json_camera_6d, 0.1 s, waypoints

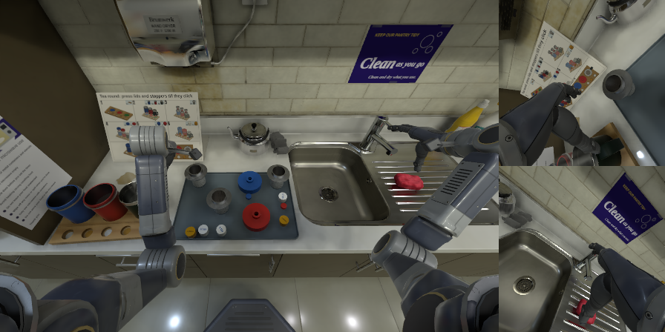R 484 -41 603, 0 49 87, -1 -87 49, 96, tips -12 -11 117, 26 138 102, 4 140 113, -16 134 108, -36 121 88. L -279 2 639, -33 66 67, 4 72 -69, 96, tips 16 14 122, 21 -107 124, 4 -108 125, -13 -109 121, -28 -107 101. Base. Head 0 49. Camera 651, 0 -66 -75
{"right": {"position": [0.484, -0.041, 0.603], "rotation": [-1.000, 0.010, -0.007, -0.012, -0.874, 0.487], "gripper": 0.096, "thumb": [-0.012, -0.011, 0.117], "index": [0.026, 0.138, 0.102], "middle": [0.004, 0.140, 0.113], "ring": [-0.016, 0.134, 0.108], "little": [-0.036, 0.121, 0.088]}, "left": {"position": [-0.279, 0.002, 0.639], "rotation": [0.942, 0.207, 0.264, 0.035, 0.722, -0.691], "gripper": 0.096, "thumb": [0.016, 0.014, 0.122], "index": [0.021, -0.107, 0.124], "middle": [0.004, -0.108, 0.125], "ring": [-0.013, -0.109, 0.121], "little": [-0.028, -0.107, 0.101]}, "base": [0.000, 0.000, 0.000], "head": [0.000, 0.851]}

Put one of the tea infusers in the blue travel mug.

{"right": {"position": [0.483, -0.041, 0.603], "rotation": [-1.000, 0.014, -0.009, -0.017, -0.871, 0.491], "gripper": 0.095, "thumb": [-0.012, -0.011, 0.117], "index": [0.025, 0.139, 0.102], "middle": [0.003, 0.139, 0.114], "ring": [-0.015, 0.133, 0.108], "little": [-0.036, 0.121, 0.088]}, "left": {"position": [-0.239, -0.021, 0.659], "rotation": [0.984, 0.164, 0.067, -0.076, 0.734, -0.675], "gripper": 0.096, "thumb": [0.016, 0.014, 0.122], "index": [0.021, -0.107, 0.124], "middle": [0.004, -0.109, 0.125], "ring": [-0.012, -0.109, 0.121], "little": [-0.028, -0.106, 0.101]}, "base": [0.000, 0.000, 0.000], "head": [0.001, 0.846]}
